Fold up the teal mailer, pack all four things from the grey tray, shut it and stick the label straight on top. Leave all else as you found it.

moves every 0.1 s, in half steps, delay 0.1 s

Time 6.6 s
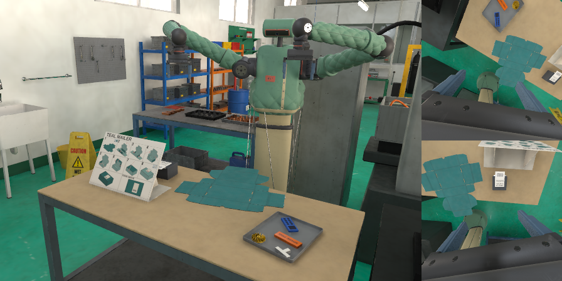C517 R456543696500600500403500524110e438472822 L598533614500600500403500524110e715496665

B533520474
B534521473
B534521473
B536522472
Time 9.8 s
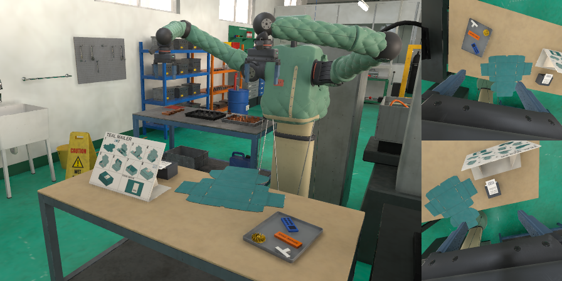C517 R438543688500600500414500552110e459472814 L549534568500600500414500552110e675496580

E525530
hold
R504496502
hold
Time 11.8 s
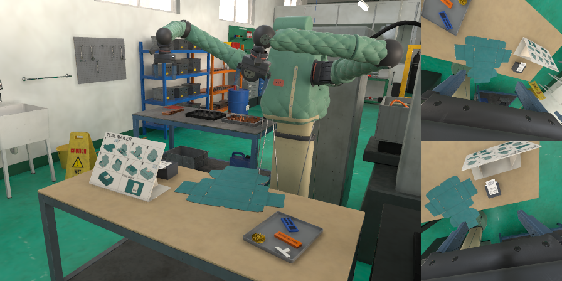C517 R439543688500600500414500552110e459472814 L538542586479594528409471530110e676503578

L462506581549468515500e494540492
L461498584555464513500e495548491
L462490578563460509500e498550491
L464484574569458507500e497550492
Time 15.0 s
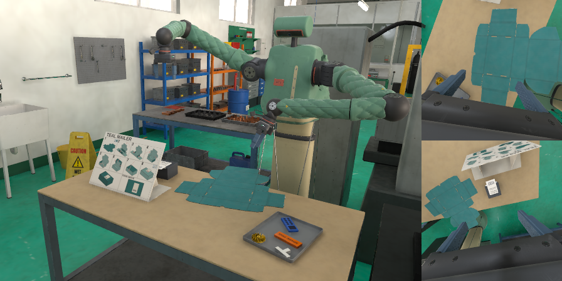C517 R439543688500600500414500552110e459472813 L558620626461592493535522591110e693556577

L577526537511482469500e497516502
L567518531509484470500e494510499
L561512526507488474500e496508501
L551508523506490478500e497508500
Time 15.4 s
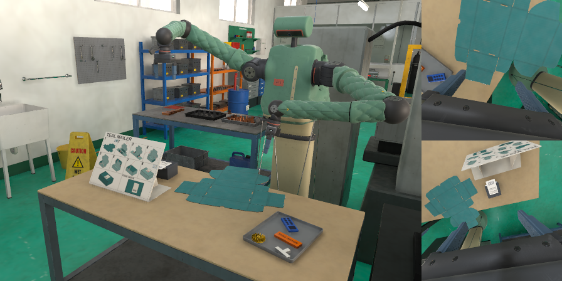C517 R439543688500600500414500552110e459472813 L574626634485599497525507597110e694559578

L542504518504492482500e493506501
L534504517502494486500
L523500510501496492500
L515500506
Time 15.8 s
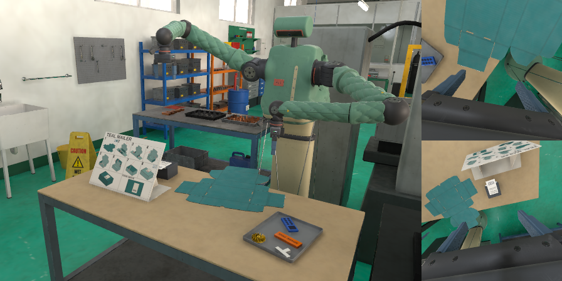C517 R439543688500600500414500552110e459472813 L582627638498600499520501598110e694560578

hold
L504498502
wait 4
L504496502
hold
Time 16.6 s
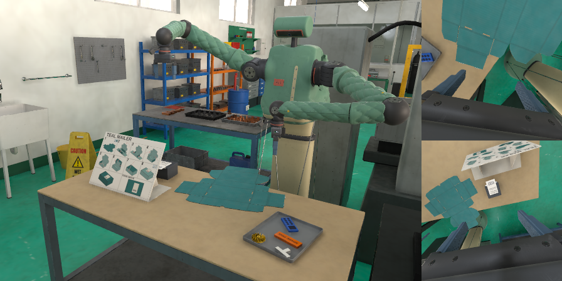C517 R438543688500600500414500552110e459472813 L584628638500600500519500598110e694560578

hold
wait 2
R502498503
R502498506
R502498509
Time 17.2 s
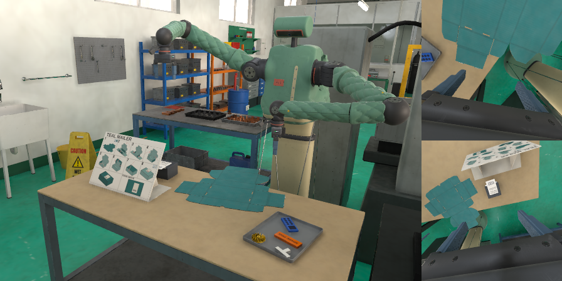C517 R438543688500600500414500552110e459472813 L584627639500600500519500598110e694560578

R499496511
R498498514e499496493
R497500515500498500500e499496496
R496500518e499500498
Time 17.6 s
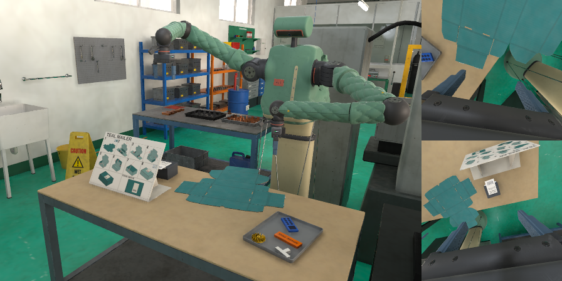C517 R437543690500600500414500552110e459473815 L584627639500600500519500598110e694560578

R494500522e498504501
R494502525499498498500e499506506
R494504525e499504506
R493504526498498501500e501506507
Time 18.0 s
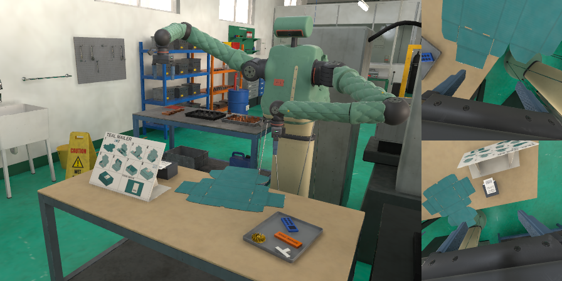C517 R436544694501600499414502550110e459475819 L584627639500600500519500598110e694560578

R492506529498496501500e499510508
R492508532e499512511
R493508531499496498500e499510511
R493512531499496498500e499514511
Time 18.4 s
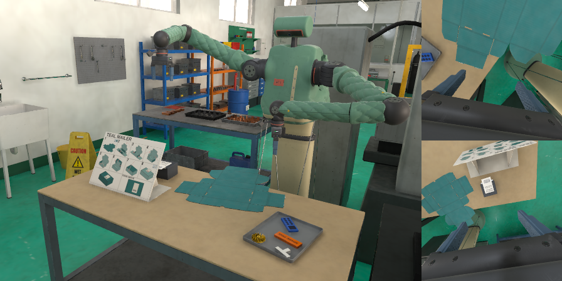C517 R433547700501600498413502548110e460479824 L584627639500600500519500598110e694560578

R495514532499496498500e499518511
R495514532499496498500e498520514
R495514532499494498500e498520514
R496518531498494497500e495524514
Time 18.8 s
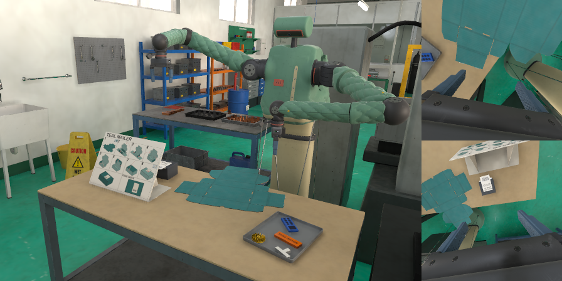C517 R431550706503600497411504545110e460484830 L584627639500600500519500598110e694560578

R499522531498492497500e495526514
R502522529498492497500e495528509
R504526528499492498500e494534512
R504528525498490497500e492540509
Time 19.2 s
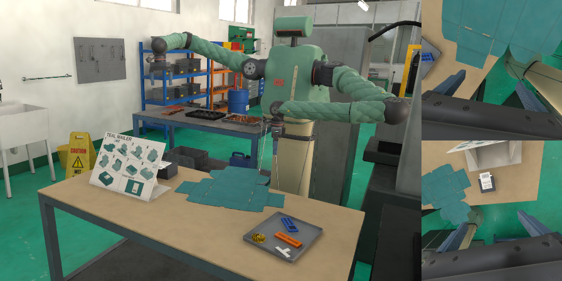C517 R430556712505600495409507540110e461490836 L584627639500600500519500598110e694560578

R504528522498490497500e490542510
R508530519498488497500e488550507
R510530515498488497500e487554505
R514534512496486495500e484562502
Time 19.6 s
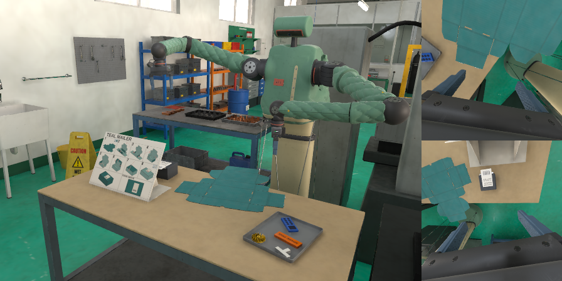C517 R430561715508600494407509534110e461497841 L584627639500600500519500598110e694560578

R516534508495486497500e484566502
R518532504496484498500e483568501
R520536500496484498500e479574493
R521534494496482495500e478574492
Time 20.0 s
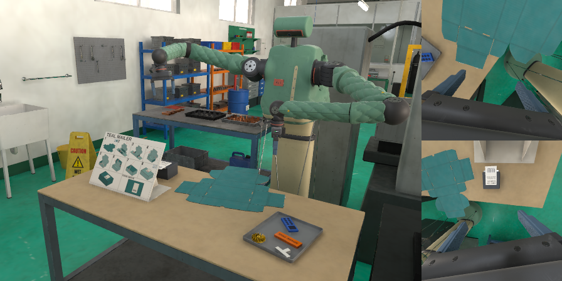C517 R433570716511599491403513523110e460505844 L584627639500600500519500598110e694560578

R523534490496482495500e477576487
R526532487496482498500e479574486
R529532482496480498500e478572482
R531530478496478498500e476572476
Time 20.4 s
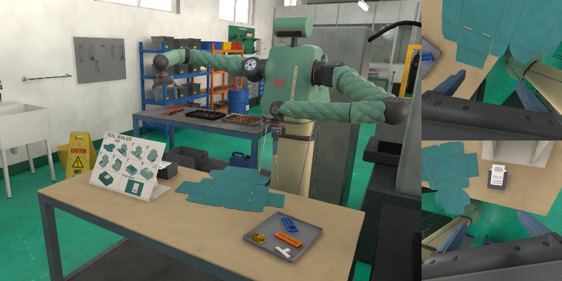C517 R437577714515598490402516510110e458516843 L584627639500600500519500598110e695560578

R530530477496478498500e476568473
R532524473494478499500e477562470
R535526470494476499500e477558464
R535522470494476499500
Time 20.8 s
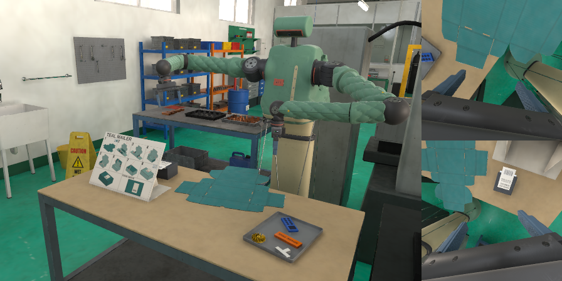C517 R443584709518598490402517494110e455526840 L584627639500600500519500598110e695560578

R538522468496476498500
R539516465497476500500
R537514463497476502500e476544453 Le494504499
R539512462495474504500
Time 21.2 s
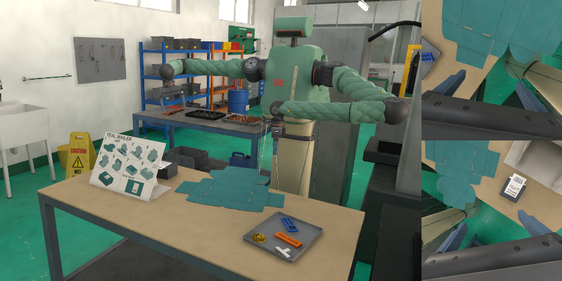C517 R450589702520597491404518476110e452534834 L584627639500600500519500598110e695560578

R542510460495472504500
R548512455495470504500e473532440
R544510458497472502500e476524440
R537504466497476502500e481516449
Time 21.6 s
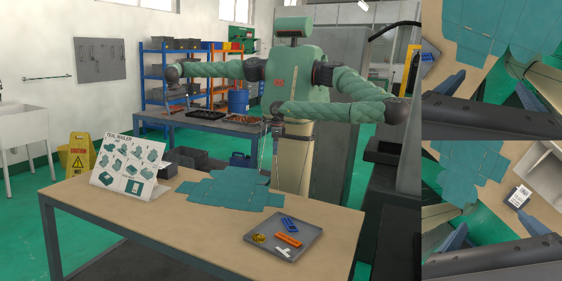C517 R457591694520598491410515459110e448540826 L584627639500600500519500598110e695561578

R537504466498474504500e480516445
R534500469497476505500e482510448
R537498469497476505500e483508442
R536498472498478507500e484506444
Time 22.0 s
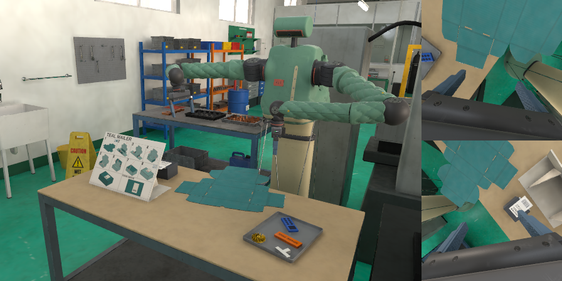C517 R464592686519598493418511443110e445541817 L584627638500600500519500598110e694561578

R535498470499476506500e483504442
R531496471499478506500e484498447
R530494474499478506500e486498450
R530492477498478507500e487492451
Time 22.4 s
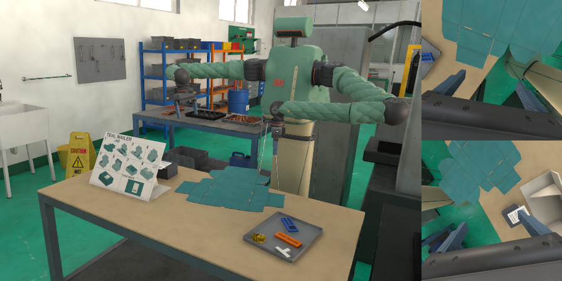C517 R470593680515599495428508431110e442541809 L584628638500600500519500598110e694561578

R527492479498480507500e490492455
R525494480501482507500e489496453
R524490482501482507500e490490452 L503494500500500500500
R523496484501482507500e491490453
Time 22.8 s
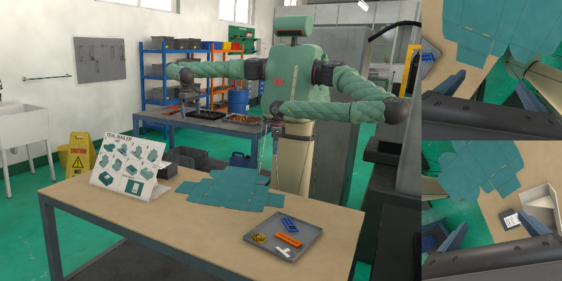C517 R475592676511599497439505421110e440539802 L584627639500600500519500598110e694560578

R520490484501484507500e490484462
R520492487499486506500e493484462
R517490489499486506500e494488464
R515490490502486506500e494490464
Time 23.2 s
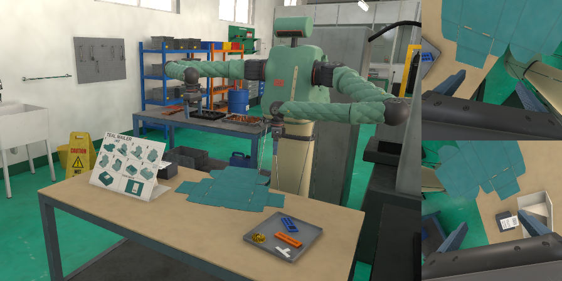C517 R479591673507600498448502415110e439536795 L584627638500600500519500598110e694561578

R515494490502488506500e493492465
R513492490501490504500e494490467
R512492493501492504500e497490474
R511494494501492504500e497488474
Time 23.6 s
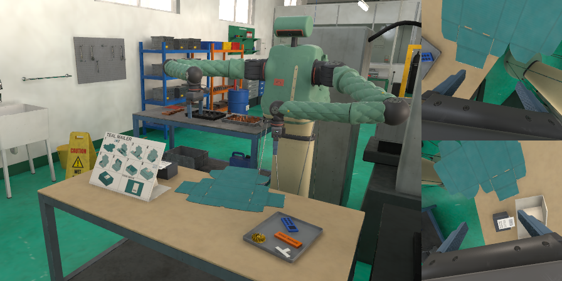C517 R481590670504600500455501411110e438533791 L584627638500600500519500598110e694560578

R509494495501492504500e497490474
R509494495500494503500e499494476
R509492498500494503500e498494481
R507494499e497496487
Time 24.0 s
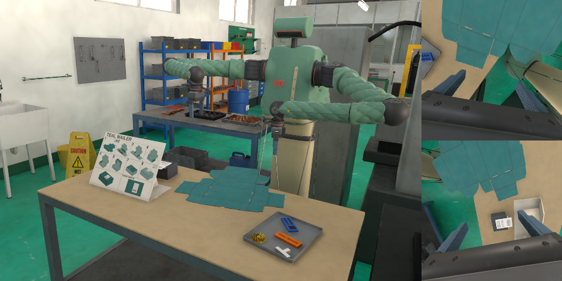C517 R482589669501600500459500409110e438531788 L584627638500600500519500598110e694561578

Re499494483
R504498499501498502500
hold
hold
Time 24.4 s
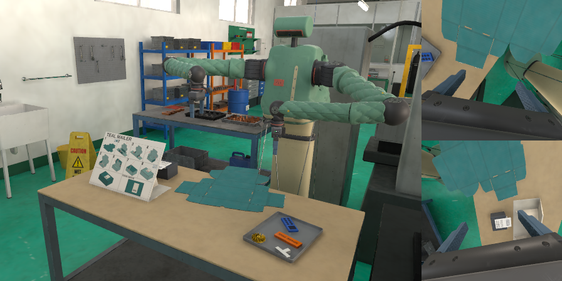C517 R483589669500600500461500408110e438529787 L584627639500600500519500598110e694561578

hold
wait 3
R505494503
R507494502
hold
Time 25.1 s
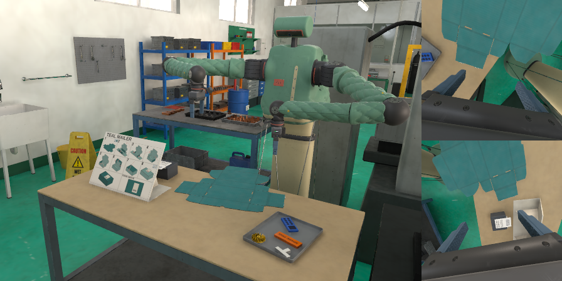C517 R483589669500600501461501408110e438529787 L584627639500600500519500598110e694560578

hold
hold
R504544502498500501465 L503518500500500500460
R504592502498500501460 L504538502500500500460
R502620503500500500460 L504550502502500499460
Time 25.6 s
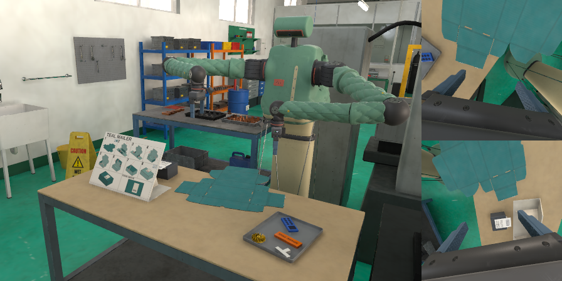C517 R483591669500600500461500408106e438530787 L584628638500600500519500598106e694561578

R500616500499500498460e500538477 L502544499500500500460
R503614500499500498460e500536474 L503546500500500500460
R504612502498500501460e499534476 L504544502500500500460
R504608502 L504544502500500500473
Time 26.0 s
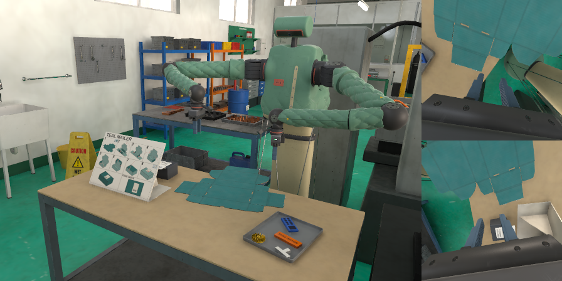C517 R483616669501600500461500408026e437538785 L584639638501600500519499598027e694566580

R504602502498502501495 L503544500
R503598500 L503542500
R503598500 L504544502
R503596500e501536466 L503544500e494518505
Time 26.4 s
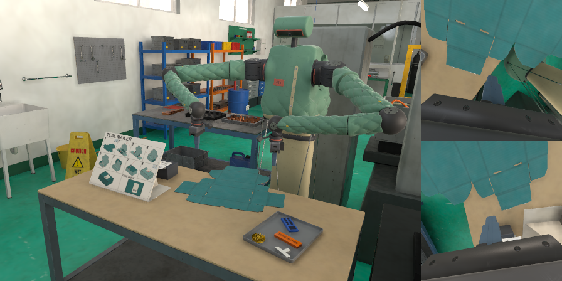C517 R483638669500600500461500408000e438546781 L584648638501600501519499598000e694572581

R502590503e503532465 L503540500
R503558500 L501526502
R504528502 L504516502
L503504500
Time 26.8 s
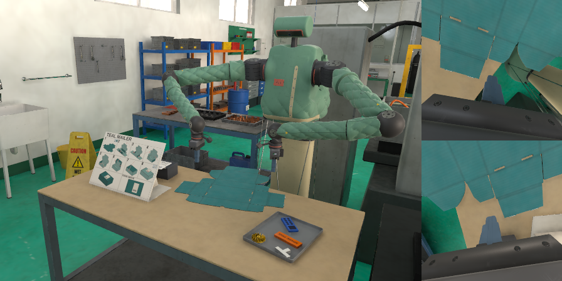C517 R483657669500600500461500408000e438552777 L584657639501600501519499598000e694575582

hold
hold
hold
hold
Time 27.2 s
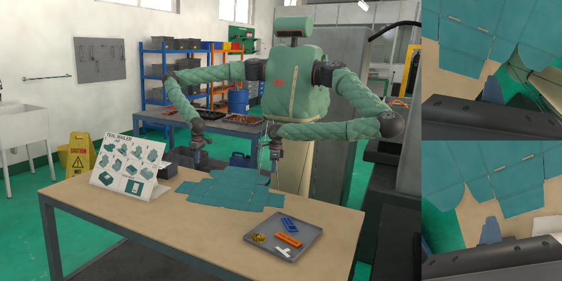C517 R483657669500600499461499408000e438552777 L585657639501600500519499598000e694576582

hold
R500496500
hold
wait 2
R505526503 L505526503
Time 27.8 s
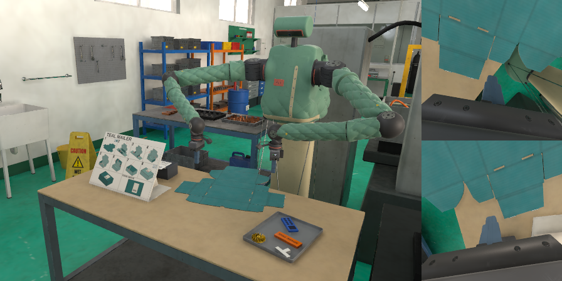C517 R483657669500600499461499408000e438552777 L584657639501600500519499598000e694576582

R507554505 L507554505
R508570507 L508570507
R508568504 L506570508
R508568507 L506568508e490532510
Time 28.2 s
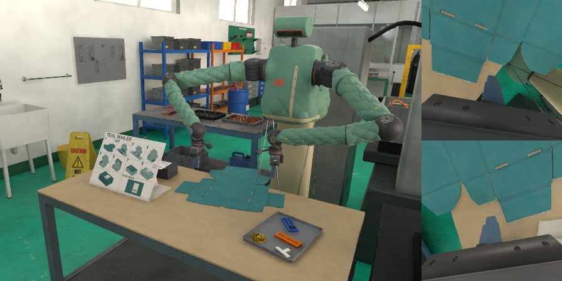C517 R484666670500600500461500408000e439556775 L585667639501600501519499598000e694581584

R508564507500498500500e507530469 L506566508e489530511
R505548503e505522471 L504548505e489522509
R507528499 L502530503
R506518501 L501518502
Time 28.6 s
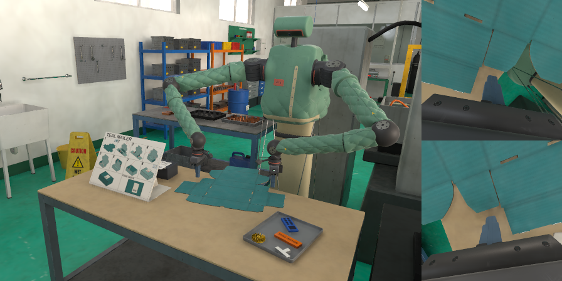C517 R484680670500600500462500408000e440562771 L586680640501600501519499598000e693587586

R506512501 L501512502
R504508499 L500510500
R503508500 L500508500
R503506500 L501508502
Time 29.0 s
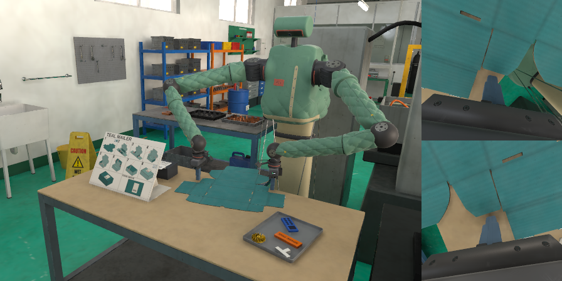C517 R485683670500600500461500408000e440564770 L585683640501600500519499598000e692588587

R504506502 L501508502
hold
hold
R510504500 L495506504
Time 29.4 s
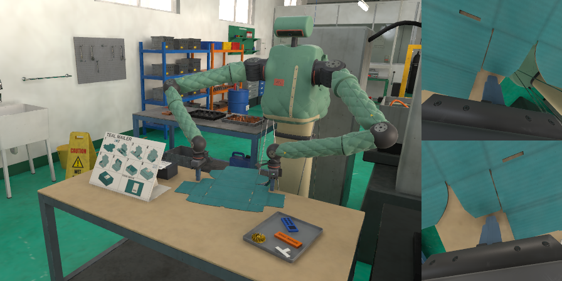C517 R485684670500600500461499408000e440564769 L585684640501600500519500598000e692589587

R516504498 L488506504
R522504496 L482504506
R519502495 L483502508500500503500
R503498500500500500500 L503498500500500500510
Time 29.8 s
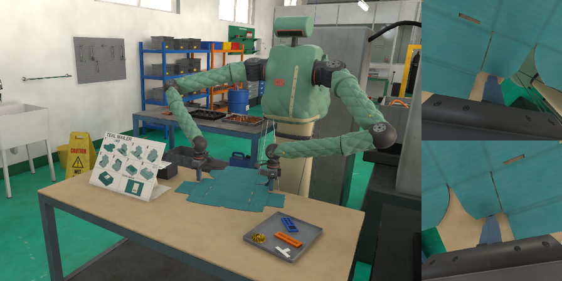C517 R486684670500600500462500408000e440565768 L584684641501600500519500598000e690589587

R498498501 L502498499500500500505
hold
hold
hold
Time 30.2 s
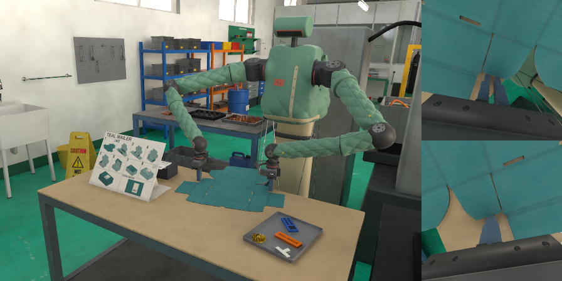C517 R486684670500600500462500408000e440565768 L583684641502600500519500598010e690589587

hold
hold
hold
R502498503 L504500502500500503500
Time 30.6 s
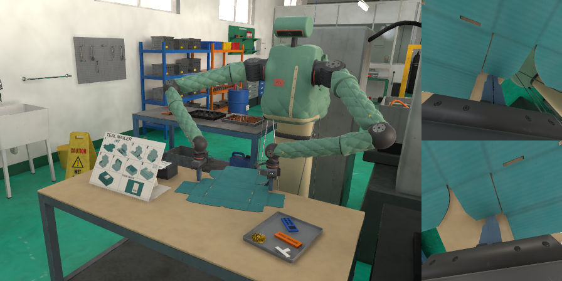C517 R486684670500600500462500408000e440565769 L583684641501600500519500598000e690589587

R504500505 L504500502
R504502505 L504502502500500503500
R505504503 L504504502
R507504502 L501504502
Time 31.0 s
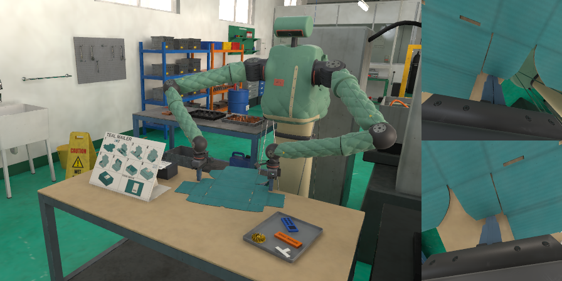C517 R486684670500600500462499408000e440565769 L584684641500600500519500598000e691590587

R508504501 L500504503
R511504501 L495504504
R513502500 L494504505
R514502499 L492502506
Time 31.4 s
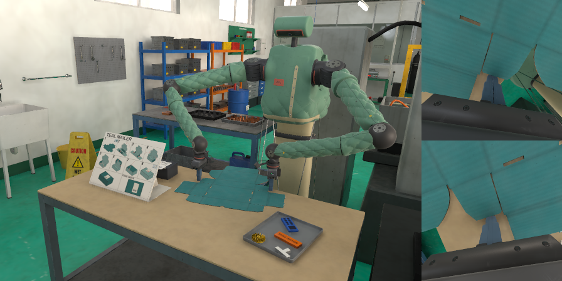C517 R486684670499600500461499408000e440565769 L583684641500600499519501598000e690590587

R514500499500500497500 L491500505
R514498499497500492500 L491498505503500508500
R514494499495500487500 L489494506505500516500
R516492498493500475500 L489492506507500525500
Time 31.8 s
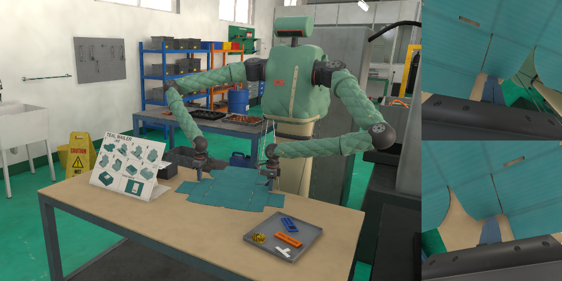C517 R487684670500600500461500408000e440565769 L583684641500600500519500598000e690590587

R520488497491498469500 L487488505509500534500
R525484493489498466500 L484484505510502535500
R531480494488496469500 L479480509510504535500
R537478489489492473500 L470476511507508532500
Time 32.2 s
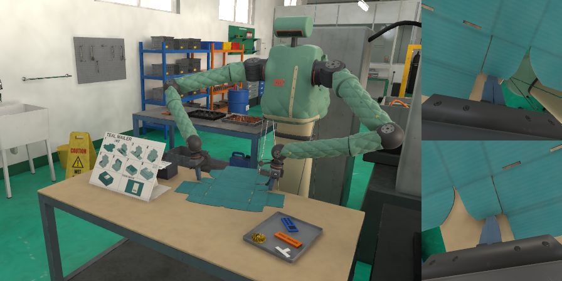C517 R487683670517598495461502408000e440564776 L583683641483598505519498598000e702590589

R546476487489490476500 L461472512504508528500
R553474487492490483500e500504484 L454468516502510519500e479496493
R550474486495490494500e499500476 L451470515500508510500
R558470483496492498500 L444468516499508506500
